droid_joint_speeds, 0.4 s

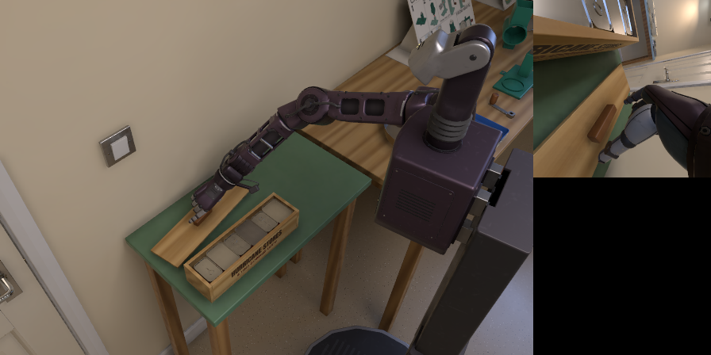R joints 77 0 -143 50 49 9 18, 600 62 936, 50 -1 -86, 2 100 0, 60, tips 13 -10 103, 13 88 104, 5 36 62, -8 34 56, -18 32 50. Torso joints 859. Base. Camera -37 709 2039, 37 -57 -74, -84 -55 0

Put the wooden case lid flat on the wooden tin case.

[-0.15, -0.04, 0.04, -0.22, -0.34, 0.06, 0.27, 0.36, -0.003, 0.010, 0.002, -0.002, -0.023, 0.001, 0.000, 0.000, 0.000, 0.000, 0.000, 0.000, 0.000, 0.000, 0.000, -0.002, 0.000, 0.000, 0.000]
